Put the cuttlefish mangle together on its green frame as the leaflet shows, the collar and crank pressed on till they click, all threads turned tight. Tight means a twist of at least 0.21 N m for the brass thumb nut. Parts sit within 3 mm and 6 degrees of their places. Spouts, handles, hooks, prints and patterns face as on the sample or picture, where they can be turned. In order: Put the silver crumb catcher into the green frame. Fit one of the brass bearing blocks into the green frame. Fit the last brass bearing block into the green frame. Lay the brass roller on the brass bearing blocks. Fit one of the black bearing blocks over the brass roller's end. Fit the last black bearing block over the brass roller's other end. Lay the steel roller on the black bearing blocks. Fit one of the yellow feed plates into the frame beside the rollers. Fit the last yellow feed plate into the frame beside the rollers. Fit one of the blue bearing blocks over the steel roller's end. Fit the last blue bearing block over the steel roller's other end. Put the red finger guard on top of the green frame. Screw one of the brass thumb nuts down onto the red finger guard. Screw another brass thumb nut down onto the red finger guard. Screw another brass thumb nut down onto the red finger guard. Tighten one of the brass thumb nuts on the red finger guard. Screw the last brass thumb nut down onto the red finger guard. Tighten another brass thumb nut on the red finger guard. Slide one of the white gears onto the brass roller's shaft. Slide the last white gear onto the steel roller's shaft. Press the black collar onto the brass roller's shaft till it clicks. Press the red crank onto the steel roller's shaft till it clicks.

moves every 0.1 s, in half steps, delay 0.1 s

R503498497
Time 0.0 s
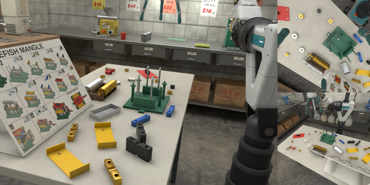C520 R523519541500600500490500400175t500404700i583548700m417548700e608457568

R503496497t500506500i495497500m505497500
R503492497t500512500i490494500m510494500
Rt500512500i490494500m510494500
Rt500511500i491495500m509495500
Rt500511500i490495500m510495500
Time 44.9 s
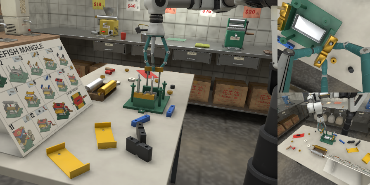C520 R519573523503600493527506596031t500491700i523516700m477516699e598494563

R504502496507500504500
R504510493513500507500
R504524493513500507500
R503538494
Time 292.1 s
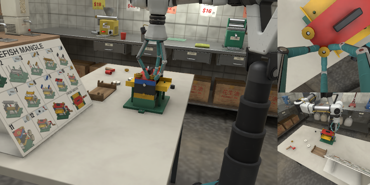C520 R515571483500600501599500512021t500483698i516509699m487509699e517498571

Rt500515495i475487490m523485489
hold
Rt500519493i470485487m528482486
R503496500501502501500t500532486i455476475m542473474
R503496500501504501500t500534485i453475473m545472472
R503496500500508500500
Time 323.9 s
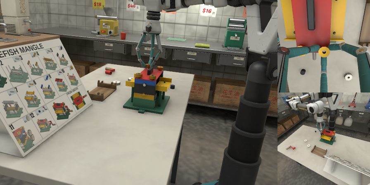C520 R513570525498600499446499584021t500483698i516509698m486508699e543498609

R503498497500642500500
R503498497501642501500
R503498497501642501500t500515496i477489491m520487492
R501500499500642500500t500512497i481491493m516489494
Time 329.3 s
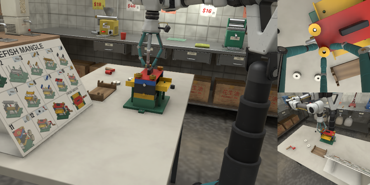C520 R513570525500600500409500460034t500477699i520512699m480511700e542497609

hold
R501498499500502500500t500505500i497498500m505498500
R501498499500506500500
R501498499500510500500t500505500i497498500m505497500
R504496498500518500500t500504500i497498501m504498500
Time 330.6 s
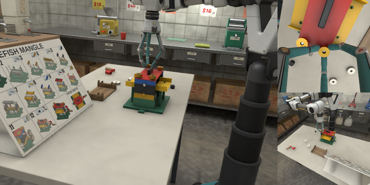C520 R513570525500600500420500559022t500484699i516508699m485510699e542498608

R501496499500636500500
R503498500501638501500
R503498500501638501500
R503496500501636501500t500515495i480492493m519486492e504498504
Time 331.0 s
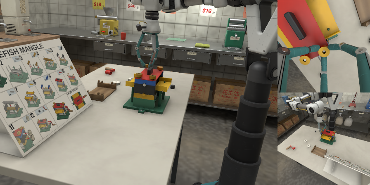C520 R512570525500600500491500600022t500483699i516508699m485509699e542499608

R503496500500636500500t500517494i478491491m522484490
R503496500500636500500t500519493i475489490m524483489
R503498500500636500500t500520492i475488489m526483488
R503498500500636500500t500514496i483493494m519487493
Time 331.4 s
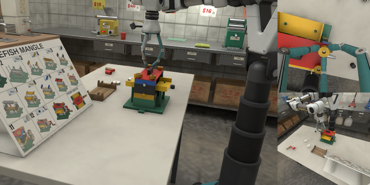C520 R512570525500600500568500573021t500484699i515509699m485509699e542500608

R504496498500638500500t500516495i480491492m521486491e504498504
R504496498500638500500t500514496i483492494m519487493
R504496498500636500500m519487492
R504498498500636500500
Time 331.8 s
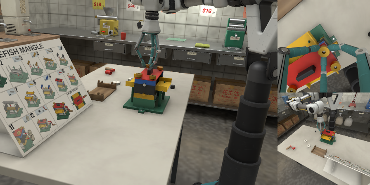C520 R512570525500600500600500497022t500483699i515509699m485509700e542500609

R504498498501636499500
R504496498501636499500
R504496498500636500500
R504498498500638500500e506498505
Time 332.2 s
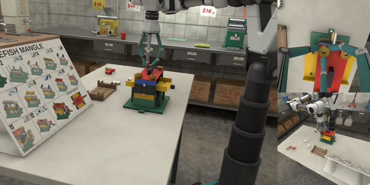C520 R512570525500600500564500423022t500483699i515509699m484509700e542502608

R504498498500638500500
R504496498500630500500
R503496497500590500500
hold
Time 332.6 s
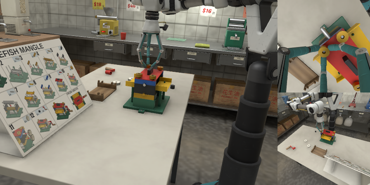C520 R512570525500600500488500401022t500484699i515509699m484509700e543502609

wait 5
R503496497
hold
hold
R503496497500496500500t500507498i491496497m510494497
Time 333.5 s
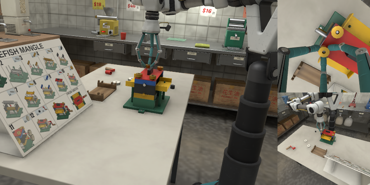C520 R512570525500600500477500403022t500483699i515509699m484508700e542502608

R503496497500486500500t500501500i500500501m500500501
R503496497500468500500t500499500i501500500m499501500
R503496497500446500500t500499500i501501500m499501500
R503496497500412500500t500498499i502501499m499501499
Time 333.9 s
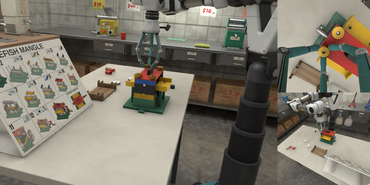C520 R512570525500600500490500401026t500481700i516510700m482509700e542502608

R501498499501384501500t500498499m498501499
R501498499501368501500t500498500i503501500m498502500
R501498499500362500500i502501500m498502500e503488506
R501496499500360500500t500498500
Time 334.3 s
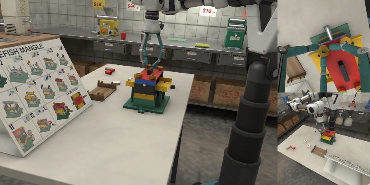C520 R512570525500600500556500417031t500478699i519511699m481511700e542501608

R501496499500360500500t500499500
R504498498500360500500
R504498498500360500500
R503498497500360500500i501500500
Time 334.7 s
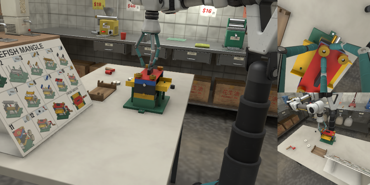C520 R512570525500600500599500490033t500477699i519511699m480512700e542500608

R503498497500360500500
R503498497499360501500
R504498498499360501500e506486508
R503496500500360500500
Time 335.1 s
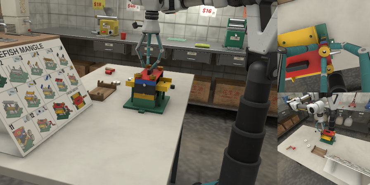C520 R512570525500600500572500569034t500477699i520511699m480512700e542500608

R504496498500360500500
R503498497500360500500
R503498497500360500500
R504498498500360500500
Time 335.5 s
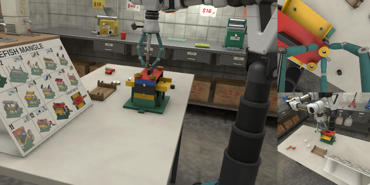C520 R512570525500600500494500600034t500477699i520511699m480512700e541499608

R504498498500360500500
R504498498500360500500
R503498500500360500500
R503496500500360500500e506488508
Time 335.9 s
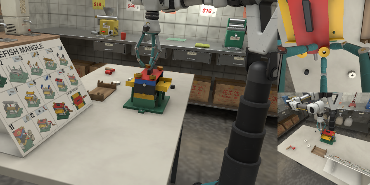C520 R512570525500600500420500560034t500477699i520511699m480512700e541499608

R501496499500360500500
R501496499500360500500
R504498498500360500500
R503498500500360500500
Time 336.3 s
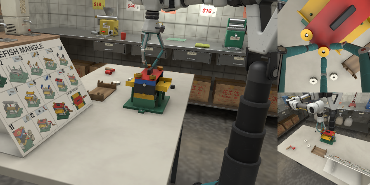C520 R512569525500600500403500478034t500477699i520511699m480512700e541497608

R503498500500368500500
R503498500500408500500
hold
hold
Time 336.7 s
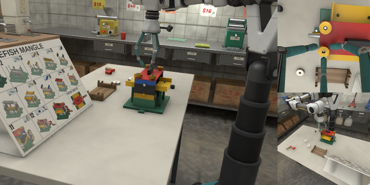C520 R512570525500600500440500420034t500477699i520511699m480512700e542497609

R503498497
hold
Rt500502500i498500500m503499500
R503498500500502500500t500504500i496498500m505497500
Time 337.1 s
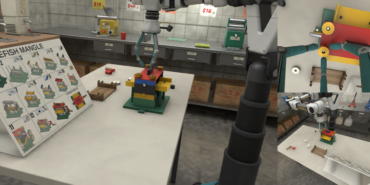C520 R512570525500600500442500418034t500477699i520511699m480512700e542497609

R503498500500506500500t500504500
R504498498500510500500t500504500i497498500m504497500
R503498497500518500500t500504501i497498501m500499500
R503498497500534500500t500502499i497499499m504497498
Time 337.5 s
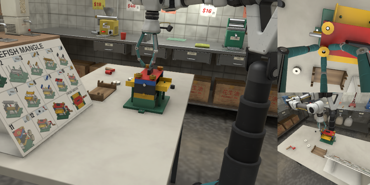C520 R512570525500600500439500421025t500481699i517509699m484510700e542497609

R503498497500556500500t500508497i489494496m513492495
R503498497500588500500t500514494i483491493m520488492e503496503
R503496497500618500500
R503496497500636500500m518489493
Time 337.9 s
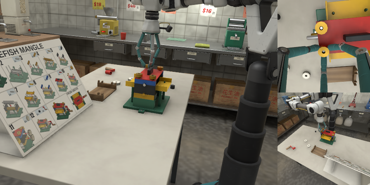C520 R512570525500600500413500451022t500483699i515508699m485509699e541497609

R503496497500642500500i483492494
R503496497500644500500m517488493
R503496497500646500500
R503496497500646500500
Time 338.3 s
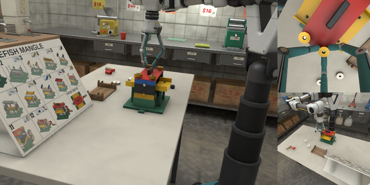C520 R512570525500600500407500536022t500483698i515508699m485509699e542498608

R503496497500644500500e504498504
R503496497500644500500
R503496497500646500500
R503496497500646500500
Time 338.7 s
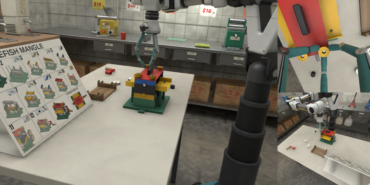C520 R512570525500600500469500595022t500483698i515509699m485509699e542499608

R503496497500646500500
R503496497500644500500
R503496497500644500500e506498505
R503496497500644500500
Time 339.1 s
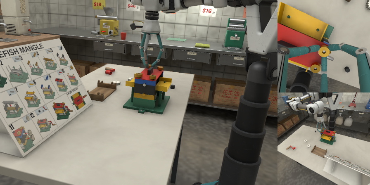C520 R512570525500600500556500583022t500483698i515509699m485510699e542500608

R503496497500646500500t500514496i480490492m520485492
R503496497500646500500t500516495i477489490m522484490
R503496497500646500500t500518494i474487489m524483489
R503496497501644499500
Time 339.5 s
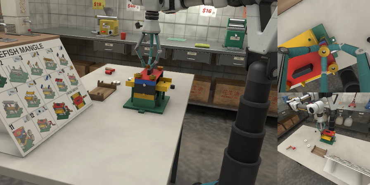C520 R512570525500600500600500508021t500483698i515509699m486509699e542501608

R503496497501644499500e505498507
R503496497500644500500i474488489
R504496498501646501500
R504496498501646501500
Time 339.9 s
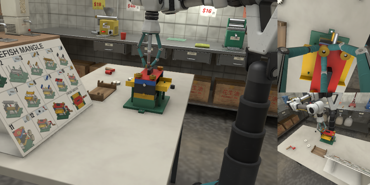C520 R512570525500600500569500428021t500483698i515508699m486509699e542501608

R503496497500636500500
R503496497500594500500t500512496i482493493m516488493
R503496497500548500500
Rt500515495i480491492m519487492
